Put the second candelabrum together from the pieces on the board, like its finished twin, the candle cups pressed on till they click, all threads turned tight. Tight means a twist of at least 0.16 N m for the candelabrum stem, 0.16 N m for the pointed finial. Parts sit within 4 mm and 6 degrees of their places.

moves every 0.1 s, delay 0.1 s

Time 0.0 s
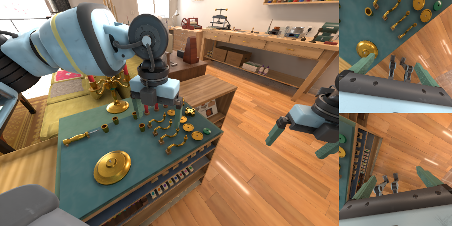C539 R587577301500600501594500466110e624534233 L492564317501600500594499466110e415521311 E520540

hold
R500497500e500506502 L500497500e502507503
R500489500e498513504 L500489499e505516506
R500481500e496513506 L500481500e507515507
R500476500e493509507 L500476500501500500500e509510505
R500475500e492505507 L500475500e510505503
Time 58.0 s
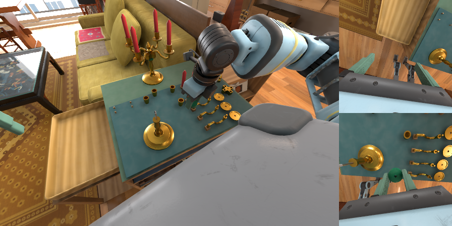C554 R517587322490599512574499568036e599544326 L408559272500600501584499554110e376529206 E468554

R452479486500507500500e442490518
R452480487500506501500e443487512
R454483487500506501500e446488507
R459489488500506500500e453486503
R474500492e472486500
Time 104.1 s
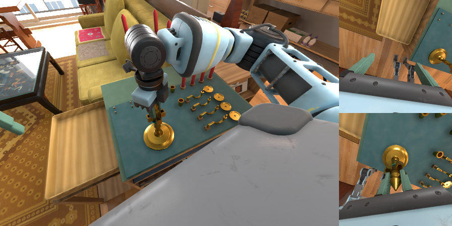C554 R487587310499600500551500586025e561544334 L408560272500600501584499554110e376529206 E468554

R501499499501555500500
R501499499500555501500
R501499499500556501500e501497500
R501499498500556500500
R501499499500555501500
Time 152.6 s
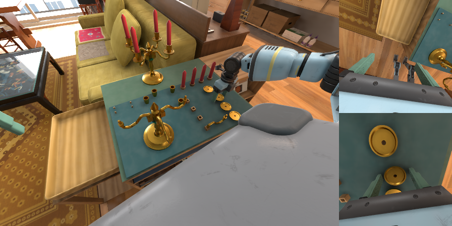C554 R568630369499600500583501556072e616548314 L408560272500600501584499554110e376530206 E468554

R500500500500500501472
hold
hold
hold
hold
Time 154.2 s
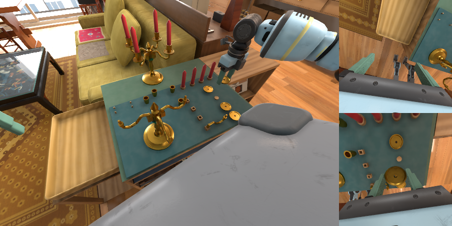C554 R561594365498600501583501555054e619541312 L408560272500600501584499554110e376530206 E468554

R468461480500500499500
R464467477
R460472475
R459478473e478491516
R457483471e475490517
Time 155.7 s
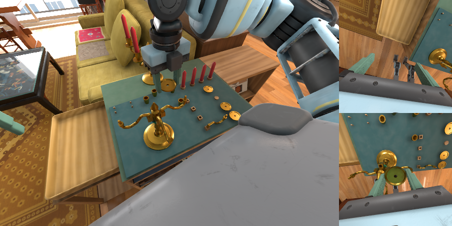C554 R496568321501600501583499555054e570528333 L408560272500600501584499554110e376529206 E468554

R454500470e448490496
R454499470500499500500
R455501470
R458509472500500500500
R466516478
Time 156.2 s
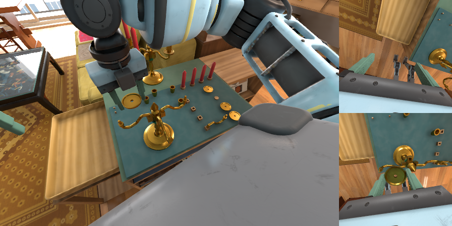C554 R471568304502600501583498556054e542525331 L408560272500600501584499554110e376529206 E468554

R480518487
R493516496
R499512500
R501507500
R500503500
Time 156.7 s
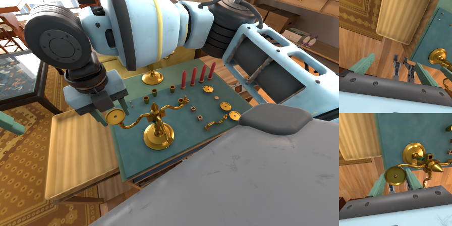C554 R461576297502600501583498555054e531529328 L408560272500600501584499554110e376529206 E468554

R500502500
hold
hold
hold
R501504500e501497500
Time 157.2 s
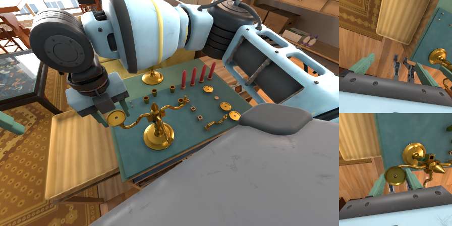C554 R461577297501600501583498556054e531530328 L408560272500600501584499554110e376529206 E468554

R502508500501500500500e503499501
R501508500
R500507500
R500507500
R500508500
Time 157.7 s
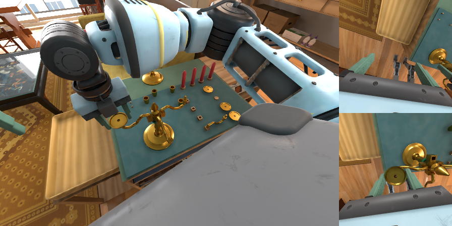C554 R462581297502600502583498556054e531530328 L408560272500600501584499554110e376529206 E468554

R501509500
R501508500
hold
R500501500
hold
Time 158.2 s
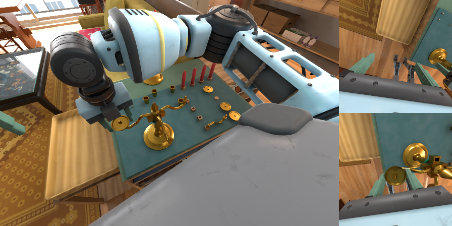C554 R462585298501600502583498556054e532533329 L408560272500600501584499554110e376529206 E468554

hold
R500500500500500500514
hold
hold
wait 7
R500491500
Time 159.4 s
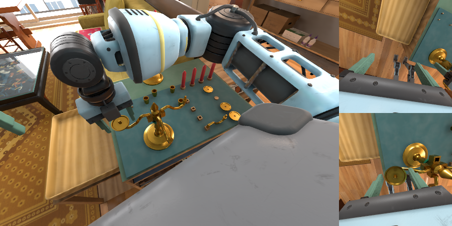C554 R462585298501600502583498556068e532533329 L408560272500600501584499554110e376529206 E468554

R501481501
R504473506499500500500
R510473513
R519489525498500499500
R527506535496500498500
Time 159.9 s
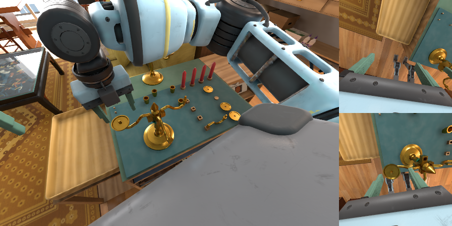C554 R464575300501600501583498556068e535528329 L408560272500600501584499554110e376529206 E468554

R531516539495500497500e535511510
R531517539496500497500e536510508
R532517537497500498500e535510506
R533517536497500498500
R535517535496500498500
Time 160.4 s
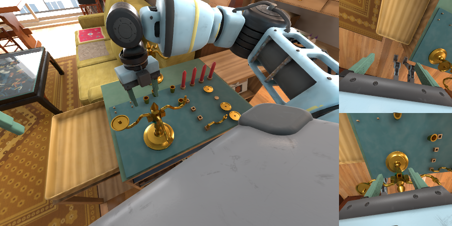C554 R481582322506600494583499556068e553533334 L408560272500600501584499554110e376529206 E468554

R536517533496500497500
R538517530496501497500
R540518528496501497500
R542518526496500498500e533506496
R543518523496500498503
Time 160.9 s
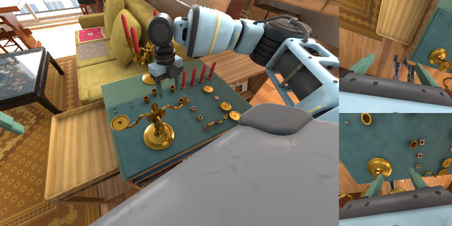C554 R501591339510598486583499555068e571540334 L408560272500600501584499554110e376529206 E468554

R545517521496500497500
R546518518496500497500
R546517515496500498500
R548517513496500498500
R548516510497500497500e529502489
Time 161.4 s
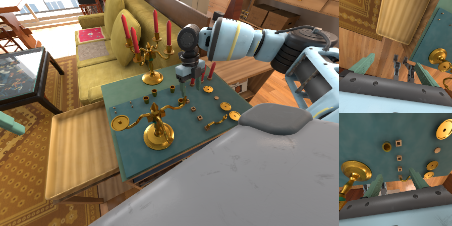C554 R526601350514597478583500555071e587544331 L408560272500600501584499554110e376529206 E468554

R549517507497500497500e528502488
R550516505496500498500e529502486
R550516503496500498500e525502487
R550516502496500497500
R549516501496501497500
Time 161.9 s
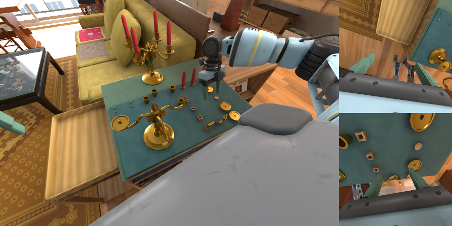C554 R553610353518594472583501555071e603545324 L408560272500600501584499554110e375529206 E468554

R546518500497501498500
R541519500497500498500
R525518500
R509515500
R501511500
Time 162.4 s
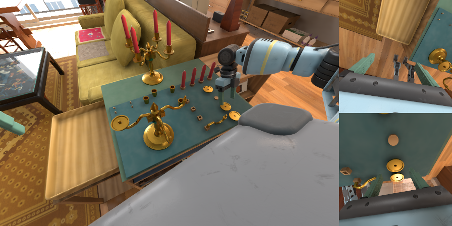C554 R572620354521592467584501555071e612547318 L408560272500600501584499554110e375529206 E468554

R500506501
R500503500
R500502500
hold
hold
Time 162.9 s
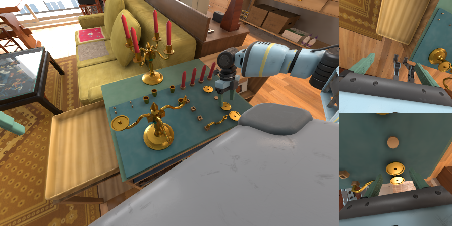C554 R572622354521592467584501555071e611548318 L408560272500600501584499554110e376529206 E468554

hold
R502507498
R503515497
R503519496
R502517497
R501510498
